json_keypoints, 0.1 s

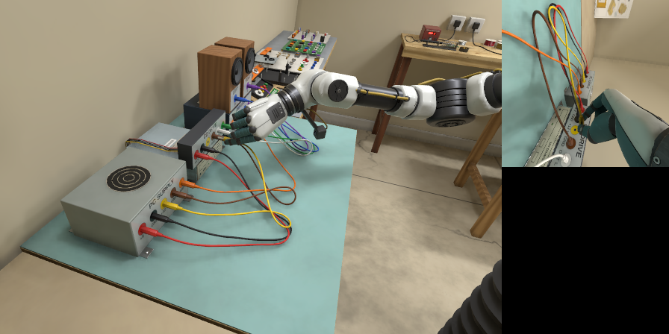R 585 -494 101, 73 -40 -56, 52 85 7, 1, tips 14 35 125, 16 57 126, 7 45 64, -10 43 57, -21 41 52. Base. Camera 694 102 464, -21 -78 -59, -97 22 6
{"arm": {"points": [497.4, -445.8, 168.2, 579.2, -502.7, 100.5, 590.0, -485.1, 102.0], "thumb": [13.6, 35.2, 124.6], "index": [15.9, 56.7, 125.7], "middle": [6.8, 45.2, 63.8], "ring": [-9.7, 42.7, 57.1], "little": [-21.4, 41.1, 52.0]}, "base": [0.0, 0.0, 0.000]}

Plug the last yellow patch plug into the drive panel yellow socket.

{"arm": {"points": [508.4, -453.9, 154.8, 590.2, -510.9, 87.2, 600.8, -493.7, 88.6], "thumb": [14.6, 43.2, 121.6], "index": [16.9, 48.7, 122.7], "middle": [6.7, 45.0, 63.3], "ring": [-9.8, 42.8, 57.0], "little": [-21.0, 41.0, 52.2]}}
